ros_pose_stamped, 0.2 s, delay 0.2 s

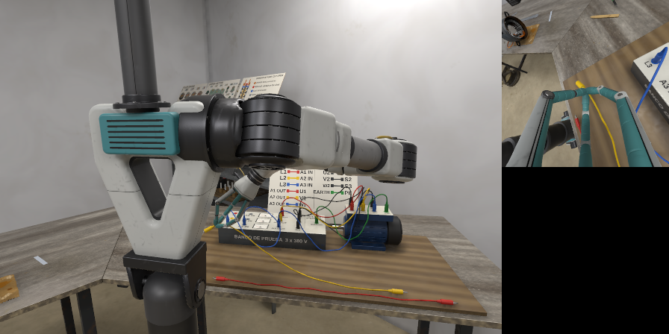R 435 67 1060, -9 64 -76, 53 -62 -58, 0, tips 0 -2 199, 4 4 201, -5 4 201. Base. Camera -462 -307 1461, 94 26 -21, 26 -97 -3
pose: {position: {x: 0.4352, y: 0.0665, z: 1.0600}, orientation: {x: -0.898, y: -0.274, z: -0.054, w: 0.339}}
gripper: {position: 0.0000}
thumb: {thumb_x: 0.0000, thumb_y: -0.0020, thumb_z: 0.1992}
index: {index_x: 0.0042, index_y: 0.0036, index_z: 0.2009}
middle: {middle_x: -0.0049, middle_y: 0.0038, middle_z: 0.2007}
base: {forward: 0.0000, left: 0.0000, turn_left: 0.000}

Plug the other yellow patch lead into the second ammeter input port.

pose: {position: {x: 0.4887, y: 0.0486, z: 1.0889}, orientation: {x: -0.859, y: -0.429, z: -0.102, w: 0.259}}
gripper: {position: 0.0606}
thumb: {thumb_x: 0.0000, thumb_y: 0.0288, thumb_z: 0.1834}
index: {index_x: -0.0357, index_y: -0.0206, index_z: 0.1754}
middle: {middle_x: 0.0344, middle_y: -0.0199, middle_z: 0.1763}
base: {forward: 0.0001, left: 0.0001, turn_left: 0.000}
